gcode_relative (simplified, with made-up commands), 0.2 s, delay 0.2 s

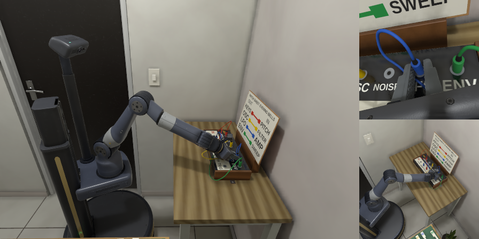R 646 -379 71, 81 -15 -57, -19 -98 -1, 17. Base. Camera 19 -983 696, 39 80 -46, 90 -43 3

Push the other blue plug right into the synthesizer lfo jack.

G91 G1 X-4.6 Y0.7 Z3.6 A0.0 B0.0 C0.0 S26.5
